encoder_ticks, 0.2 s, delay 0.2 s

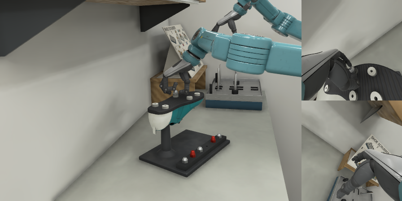R joints 118 41 -71 99 78 -99 55, 532 -195 353, 0 0 -100, 100 0 0, 96, tips 15 -12 123, 21 106 124, 4 106 125. L joints 113 39 -96 95 66 -82 76, 604 214 195, -1 0 -100, -95 -32 1, 14, tips 17 -26 107, 17 -67 108, 7 -43 73. Torso joints 272. Base. Camera 197 1125 470, 47 -84 -28, -88 -48 -5
3394,2519,1235,3174,2935,927,2669,96,15,-12,123,21,106,124,4,106,125,3331,2493,954,3129,2793,1117,2914,14,17,-26,107,17,-67,108,7,-43,73,272,0,0,2048

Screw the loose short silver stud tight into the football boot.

3392,2519,1234,3175,2934,929,2670,96,15,-12,123,21,106,124,4,106,125,3334,2305,916,2923,2850,838,3350,9,17,-28,106,18,-64,107,7,-43,74,273,0,0,2048
